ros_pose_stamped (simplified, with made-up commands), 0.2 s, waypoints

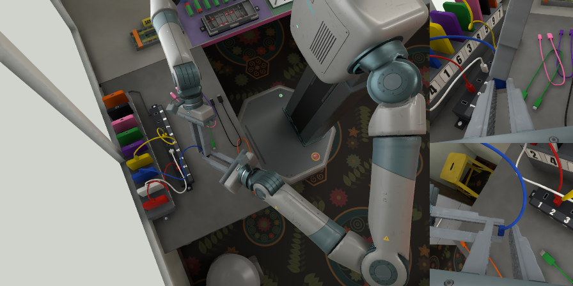R 517 100 165, 12 66 -75, 40 -72 -57, 25. L 508 123 143, 40 -72 -56, -87 -49 0, 16. Base. Camera 609 388 1226, -12 -27 -96, -91 42 0
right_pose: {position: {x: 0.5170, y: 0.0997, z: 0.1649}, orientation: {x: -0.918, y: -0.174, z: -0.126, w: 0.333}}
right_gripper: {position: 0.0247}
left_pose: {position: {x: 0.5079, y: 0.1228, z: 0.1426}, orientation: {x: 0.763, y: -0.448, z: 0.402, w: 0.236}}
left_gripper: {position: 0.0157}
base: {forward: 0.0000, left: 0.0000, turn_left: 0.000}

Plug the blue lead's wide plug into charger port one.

right_pose: {position: {x: 0.5171, y: 0.0999, z: 0.1649}, orientation: {x: -0.919, y: -0.174, z: -0.125, w: 0.333}}
right_gripper: {position: 0.0009}
left_pose: {position: {x: 0.5081, y: 0.1228, z: 0.1425}, orientation: {x: 0.763, y: -0.448, z: 0.403, w: 0.236}}
left_gripper: {position: 0.0000}
base: {forward: 0.0000, left: 0.0001, turn_left: 0.000}
